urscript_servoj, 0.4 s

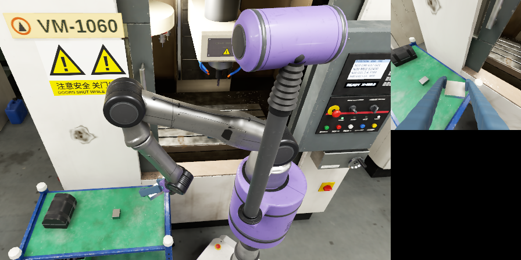R joints -47 63 146 41 -59 29, 532 206 943, 63 -14 -77, -22 -98 1, 79. Torso joints 421. Camera -199 799 2137, 46 -61 -65, -78 -63 3
servoj([-0.8236, 1.1019, 2.5439, 0.7077, -1.0287, 0.5009])
rq_move(149)
set_torso([0.421])

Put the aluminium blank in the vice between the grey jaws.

servoj([-0.7621, 1.0120, 2.5432, 0.9309, -0.8842, 0.4977])
rq_move(181)
